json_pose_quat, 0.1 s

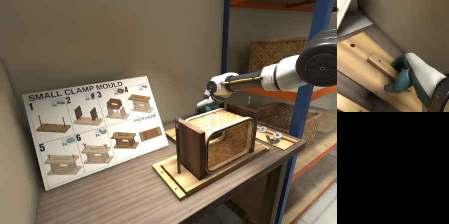R 547 -556 38, 0 1 -100, 92 -40 0, 62, tips 15 7 125, 21 83 125, 4 83 125, -12 84 122, -28 86 109. Base. Camera 319 147 379, 47 -80 -36, -87 -49 -6
{"arm": {"position": [0.547, -0.556, 0.038], "rotation": [0.002, -0.836, -0.549, -0.002], "gripper": 0.062, "thumb": [0.015, 0.007, 0.125], "index": [0.021, 0.083, 0.125], "middle": [0.004, 0.083, 0.125], "ring": [-0.012, 0.084, 0.122], "little": [-0.028, 0.086, 0.109]}, "base": [0.000, 0.000, 0.000]}

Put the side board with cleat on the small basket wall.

{"arm": {"gripper": 0.055, "thumb": [0.015, 0.014, 0.125], "index": [0.021, 0.080, 0.125], "middle": [0.004, 0.082, 0.125]}}
